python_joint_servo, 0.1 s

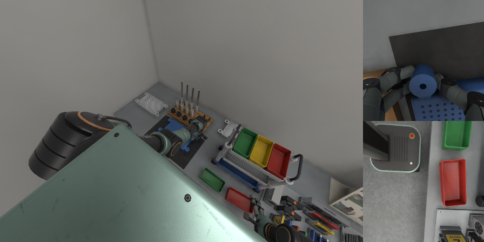R joints -35 8 134 15 -96 1, 236 -217 187, 3 16 -99, 99 10 5, 126, tips 0 -101 126, 12 103 129, -12 102 129. L joints 28 -3 38 -6 -66 -9, 523 217 16, 0 4 -100, -98 21 1, 22, tips 0 20 144, 12 -20 145, -12 -17 144. Torso joints 879. Base. Head 37 55. Camera 110 44 878, 45 35 -82, 61 -79 0
right.servo_j([-0.617, 0.134, 2.346, 0.267, -1.671, 0.009])
right.gripper.move(0.126)
right.move_thumb(0.000, -0.101, 0.126)
right.move_index(0.012, 0.103, 0.129)
right.move_middle(-0.012, 0.102, 0.129)
left.servo_j([0.483, -0.051, 0.667, -0.096, -1.150, -0.149])
left.gripper.move(0.022)
left.move_thumb(0.000, 0.020, 0.144)
left.move_index(0.012, -0.020, 0.145)
left.move_middle(-0.012, -0.017, 0.144)
torso.move(0.879)
base.move(0.000, 0.000, 0.000)
head.move(0.653, 0.960)

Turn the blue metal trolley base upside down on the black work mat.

right.move_thumb(0.000, -0.096, 0.131)
right.move_index(0.012, 0.097, 0.133)
right.move_middle(-0.012, 0.096, 0.133)
left.servo_j([0.484, -0.052, 0.665, -0.099, -1.152, -0.147])
left.gripper.move(0.007)
left.move_thumb(0.000, -0.003, 0.134)
left.move_index(0.012, 0.000, 0.137)
left.move_middle(-0.012, 0.002, 0.135)
